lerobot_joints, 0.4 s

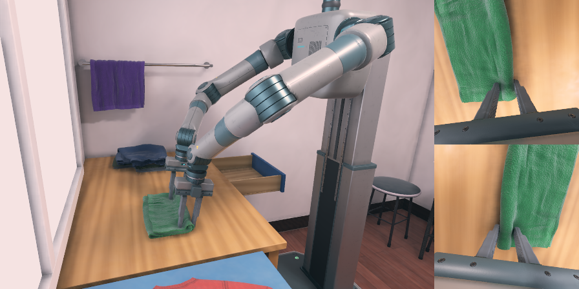R joints 55 24 -94 79 50 -63 -23, 616 -126 778, 17 0 -98, 98 -1 17, 37. L joints 69 16 -119 77 62 -50 -12, 618 92 778, 17 -1 -98, -98 1 -17, 36. Torso joints 895. Base. Camera 811 975 1335, -31 -91 -28, -95 31 3
{"right_j1.pos": 55.1, "right_j2.pos": 23.9, "right_j3.pos": -93.8, "right_j4.pos": 79.2, "right_j5.pos": 50.1, "right_j6.pos": -63.4, "right_j7.pos": -22.8, "right_grip.pos": 29, "left_j1.pos": 69.0, "left_j2.pos": 16.3, "left_j3.pos": -119.1, "left_j4.pos": 76.9, "left_j5.pos": 62.1, "left_j6.pos": -49.7, "left_j7.pos": -11.8, "left_grip.pos": 28, "t1.pos": 895.3, "forward.pos": 0.0, "left.pos": 0.0, "turn_left.pos": 0.0}

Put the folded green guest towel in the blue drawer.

{"right_j1.pos": 54.4, "right_j2.pos": 24.4, "right_j3.pos": -94.1, "right_j4.pos": 80.5, "right_j5.pos": 45.5, "right_j6.pos": -62.4, "right_j7.pos": -20.0, "right_grip.pos": 20, "left_j1.pos": 68.5, "left_j2.pos": 16.7, "left_j3.pos": -119.4, "left_j4.pos": 78.2, "left_j5.pos": 56.2, "left_j6.pos": -49.2, "left_j7.pos": -7.3, "left_grip.pos": 20, "t1.pos": 895.0, "forward.pos": 0.3, "left.pos": 0.0, "turn_left.pos": 0.0}
